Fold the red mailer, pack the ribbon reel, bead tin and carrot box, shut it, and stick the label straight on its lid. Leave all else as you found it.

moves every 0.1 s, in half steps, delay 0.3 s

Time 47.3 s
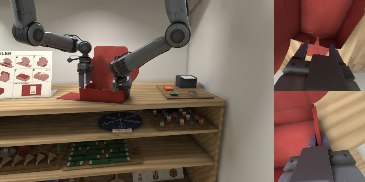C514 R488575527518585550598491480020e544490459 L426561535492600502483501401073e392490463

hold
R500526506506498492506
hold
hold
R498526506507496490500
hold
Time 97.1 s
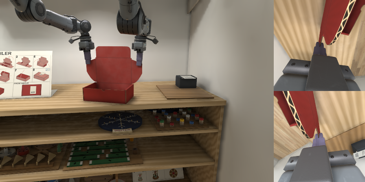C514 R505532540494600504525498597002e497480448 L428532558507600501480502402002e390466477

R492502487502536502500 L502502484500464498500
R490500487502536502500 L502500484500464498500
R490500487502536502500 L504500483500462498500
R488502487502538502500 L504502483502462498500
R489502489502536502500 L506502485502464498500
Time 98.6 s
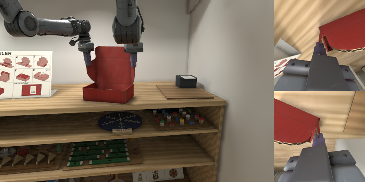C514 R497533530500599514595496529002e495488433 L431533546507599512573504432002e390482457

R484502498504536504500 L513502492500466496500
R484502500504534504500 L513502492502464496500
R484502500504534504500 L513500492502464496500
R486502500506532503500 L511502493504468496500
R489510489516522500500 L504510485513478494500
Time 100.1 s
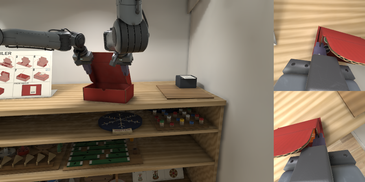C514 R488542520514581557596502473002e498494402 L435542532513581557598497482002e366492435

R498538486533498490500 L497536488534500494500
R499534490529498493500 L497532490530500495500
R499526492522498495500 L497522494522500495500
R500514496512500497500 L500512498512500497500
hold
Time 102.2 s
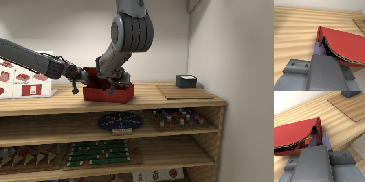C514 R487553510520548586597501477022e500493387 L433555526520547586598498479002e361493429

R563482507484472480500
R552484516482472480500
R534490528484474480500
R517494542484474482500
R504500550482472482500
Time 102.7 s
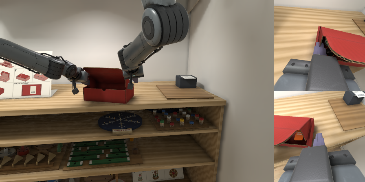C514 R503548509510556582598483500000e520488382 L433555526520547586598498479002e361493429

R500500554484472480500
R498500555484472480500
R500500554484472480500
R502500552484474480500
R502500552482474480500
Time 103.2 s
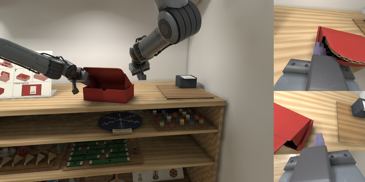C514 R506547521501568574590467529000e532485396 L433555526520547586598498479002e361493429

R494500551482472482500
R484500550484472482500
R469506546484472480500
R453508544484472480500
R442508541484474480500
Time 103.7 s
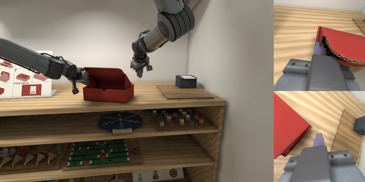C514 R505547536498579561571458556000e533483416 L433555526520548586598498479002e361493429

R440508539484474480500
R440508541482474480500
R440510541482474482500
R436516536486476484500
R429530527488480485500
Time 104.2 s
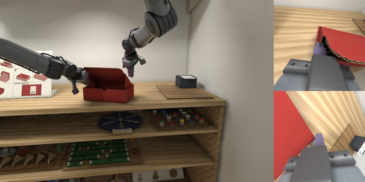C514 R492549547500588548545457578000e524480438 L433555526520547586598498479002e361493429

R431542516491486489500 L500500500502500500524
R446548502495492495500
R469546490 L500500500
R486536486 L500500500500500498500
R497520490 L499496494
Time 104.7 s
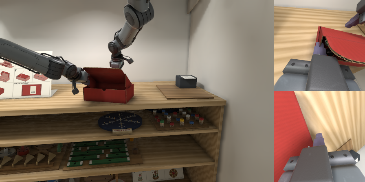C514 R474557555504593538524463590000e505471458 L433555526520547586598498479002e361493429

L498490482
L496482464
R500506496 L494470446
L500458436498502500522
L515446436498502502500e478498470
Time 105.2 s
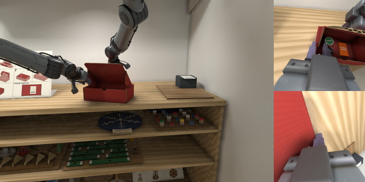C514 R471563553504593537523463590000e499471459 L433554524520547586598497479026e360493427

L528436446496500502500
L541430453494500503500
L548430462494500503500
L555436471496502502500
L561442485496500502500
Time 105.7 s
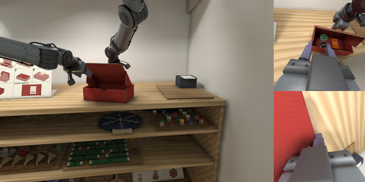C514 R471563553504593537523463590000e499471459 L437539508520550584597498478048e355493419

L566452496496500502500
L561464503496500502500e564502517
L541478505
L525488505
hold
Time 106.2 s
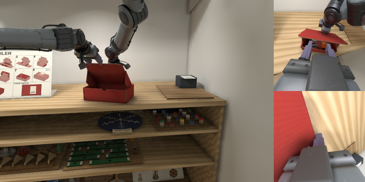C514 R471563553504593537523463590000e499471459 L453523503520554582597499477048e369494416

hold
hold
hold
L501512506500498500500
L503524512500496500500
L503530512500496500500
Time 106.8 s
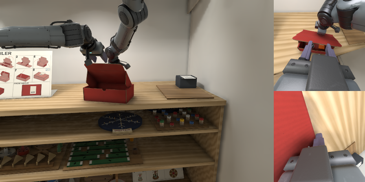C514 R471563553504593537523463590000e499471459 L457521504519554582597500477048e376494419

L503534508500496500500
L500536498
L497538490
R499504494 L495544495
L496546500
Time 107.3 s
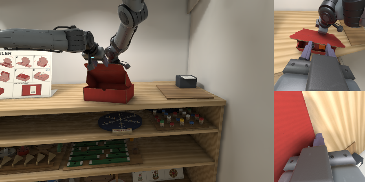C514 R471563553504593537523463590000e499471459 L458527506517554582598500480048e378494419

L497546508
L498546514
L498542520
L498538520
L501538526
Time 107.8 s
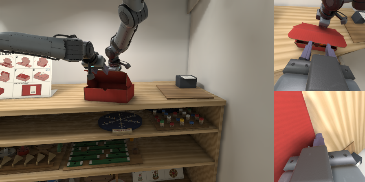C514 R471562555504592539523461589000e499470459 L458537503518554582598499480048e377494417

L502540534
L505538546e522496536
R499508490500500500500 L506530552
L508514551
L507502539
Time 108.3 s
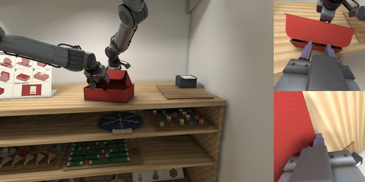C514 R471562554504593537523463590000e499470460 L459548508517554582598500479048e380494420

L498494500
L492486463
L486478435
L486470429
L486466435
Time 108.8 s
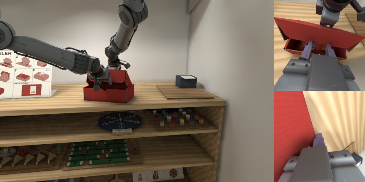C514 R471562554504593537523463590000e499471459 L460552517517554582598500480048e384493426

L488464451501502506500e475502479
L495476472505518530500
L499492492511536555500
L500498500514544565500
L498502500514544567500
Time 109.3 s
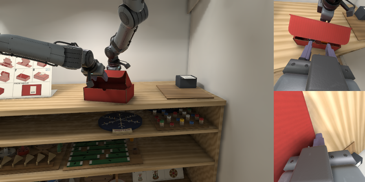C514 R471562553504593537523463590000e499471459 L457543501517555582598501479048e377494416

L500502498514544567500
L500500498514544567500e491496543
L498502498512544569500
L500502500512544569500
L502500498514544567500
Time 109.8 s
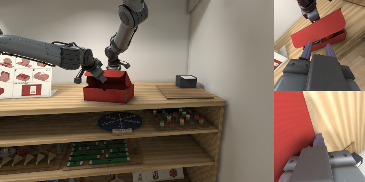C514 R471562553504593538523463590000e499471459 L457542500517554582566556450048e374494425

L500500500511542561517
L499494512497528541500
L499486524482510518500
L500480532473500507500e496490531
L500480534466500506500
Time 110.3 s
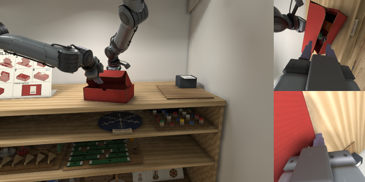C514 R471562553504593537523463590000e499471459 L457542500516555582496584445048e372492435

L500476536464500506500
L500476534466500506500
L500478530470500505500
L499484524476500505500
L500490514486500502500
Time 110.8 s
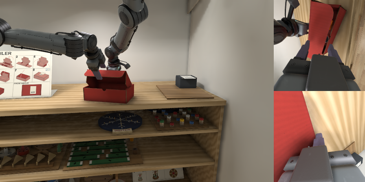C514 R471563553504593537523463590000e499471459 L457537509513575565485566426065e371490442

hold
hold
hold
L499518508
L498536520500500500491
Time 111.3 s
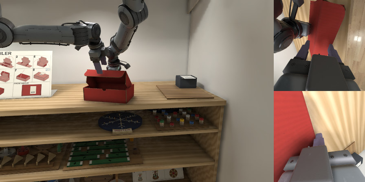C514 R471563553504593537523463590000e499471459 L457533514510586550483551416065e376490443

L503544524502500500500
L505542526506500499483
L503536522508500499500
L502530518508500499500
L502528514510500497500
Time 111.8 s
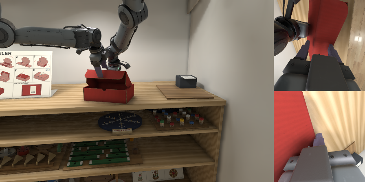C514 R471563553504593537523463590000e499471459 L457540518510585551483552416065e379491440

L501530510510500497500
L498530502510498499500
L498530498512498499500
L497528494514500496500
L497526490512500497500
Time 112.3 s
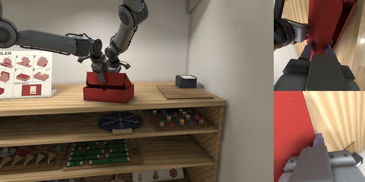C514 R471563553504593538523462590000e499471459 L458548522512581557484559421049e381491439

L497516492506500499500
L500506496502500500500
hold
hold
R500486502 L498504496488500501500
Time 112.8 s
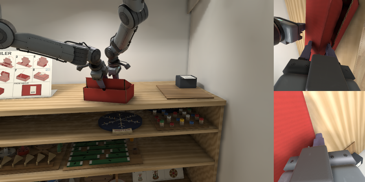C514 R471563553504593538523462590000e499471459 L457554521513574565485567427049e380491437

R500464504 L497506492474500505514
R500436500 L497508488467500508500
R505422487498500502500 L498510482465500508500
R525434475493498505500 L498512482462498506500
R548456466487496508500 L498514486461498507500
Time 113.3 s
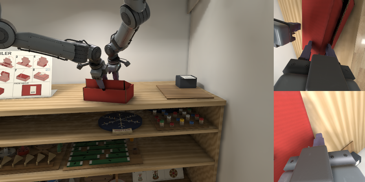C514 R471557554504593537523463590000e501471459 L457555520512582556483557420049e381491437

R570478460481496512500 L499518492464500506500
R579494456480494514500 L499524494468500506500
R568502462481494512500 L499526494480500504500
R547500472487496510500 L500524496
R522500485
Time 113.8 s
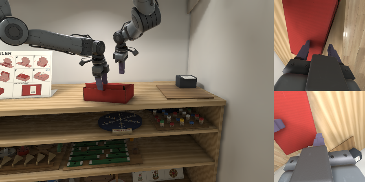C514 R482544545496596528523474594000e511475452 L456559516505596526481526405063e390489439

R507502493496500502500
L498484500
L496466504500500500460
L487452524498500496460
L471450542497500494460
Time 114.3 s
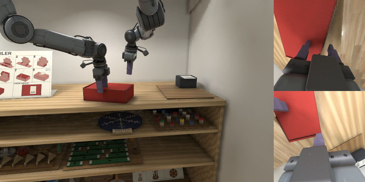C514 R491544540490598520522483596000e515475451 L456562515504598520480521404063e394488440

R500500502 L457456559497500492460
L450468568495500491460
L446472573495500489468
L448474571495500489500
L458480555497500492500
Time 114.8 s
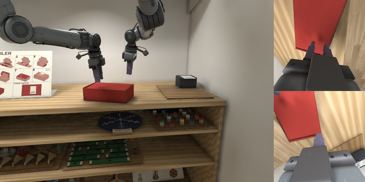C514 R491545540490598519522483596000e515475451 L449550526509598518481519404025e392488442

L472486538497500494500
L488494518
L497498506
hold
hold
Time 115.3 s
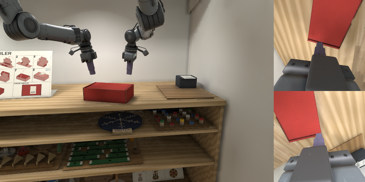C514 R491545540490598519522483596000e515475451 L438545540517598514483517403000e394485449

hold
hold
R500500502
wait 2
R500500500
hold
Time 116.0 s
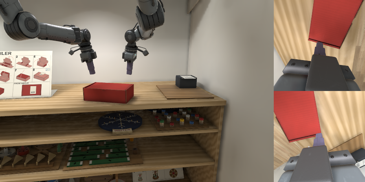C514 R491545540490598519522483596000e515474451 L437545541517598514483517403000e394485449

hold
hold
Le489502505
hold
Le485500510
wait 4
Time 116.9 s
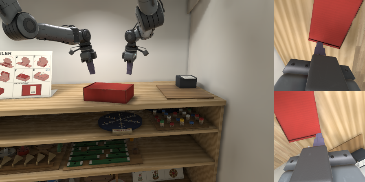C514 R491544540490598519522483596000e515474451 L438544541517598514483517403000e392485450

hold
B501500499
B502499494
B503499486
B505499478
B508499469
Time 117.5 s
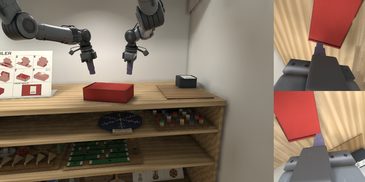C514 R491545541490598519522483596000e515474451 L438545541517598514483517403000e391485451

B510499460
B511499453
B513498446
B515497440
B516497435
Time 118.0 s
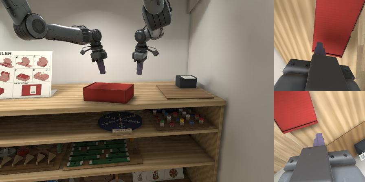C514 R508544537492598521533483593000e521474446 L455544543518598512472517406000e398485458

B517497430
B518497426
B518497423
B519496421
B519496419
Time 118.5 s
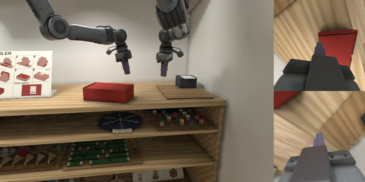C514 R543545522497598522555483582000e532474432 L493545541521598507450517415000e416485472

B519496419
B519496420
B519497422
B518497425
B517497429
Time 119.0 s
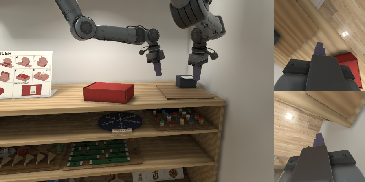C514 R579544492504598522577483561000e542474410 L538545526522598501426517435000e443485483

B516497433
B515497438
R500500500 B514498444
B512498451
B510498458
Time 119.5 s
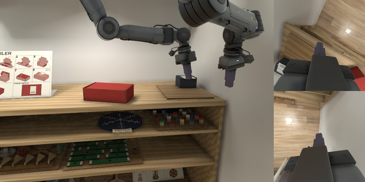C514 R603544457510598520591483538000e544474388 L572545501521598495411517457000e470485486

B508499465
B506499474
B504500483
B502500491
hold
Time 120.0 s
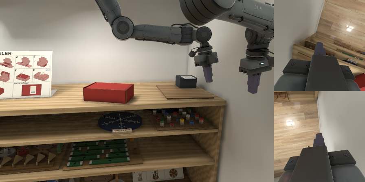C514 R612544433513598518596483522000e542474374 L589544482520598491405517473000e487485484

hold
hold
hold
L499500502500500500540
L500500513501496496500
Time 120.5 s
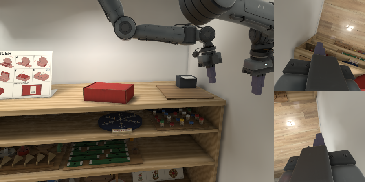C514 R613544430513598517596483520000e542474371 L591545479520598491405517475000e490485483

L499500529503492490500
L498502552505486485500
L498502573509482478500
L498500584511478474500
L499500588509476473500
L499500588509476473500
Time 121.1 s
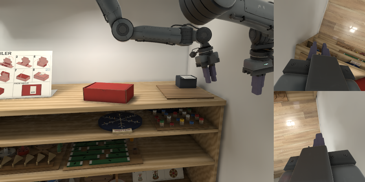C514 R613544430513598517596483520000e542474371 L591545485527596494408524470028e486487486

L498498590511476472500
L496498589511476472500e459508529
L496498589511476472500e464506522
L495498587511476472500
L495498589511476472500
